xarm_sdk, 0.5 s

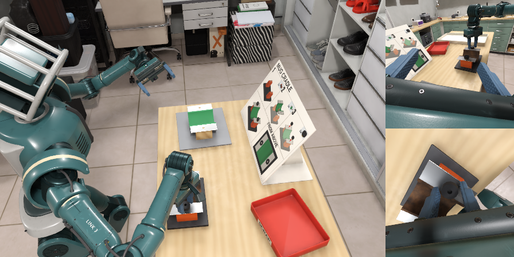R 374 -315 92, -1 0 -100, -88 -48 0, 38. L 467 124 265, 11 -99 -7, -94 -8 -33, 110. Base. Camera 207 -893 997, 25 68 -69, 91 -41 -6
right.set_servo_cartesian([373.6, -315.1, 92.3, 179.8, 0.3, -61.5])
right.set_gripper_position(292)
left.set_servo_cartesian([466.9, 123.9, 264.7, -102.0, -70.4, -162.2])
left.set_gripper_position(850)
base.move(0.0, 0.0, 0.0)

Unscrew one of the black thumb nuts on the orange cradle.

right.set_servo_cartesian([373.1, -315.0, 92.0, 179.9, 0.3, -98.7])
left.set_servo_cartesian([466.8, 123.9, 264.6, -102.0, -70.4, -162.2])
base.move(-0.1, 0.3, 0.0)
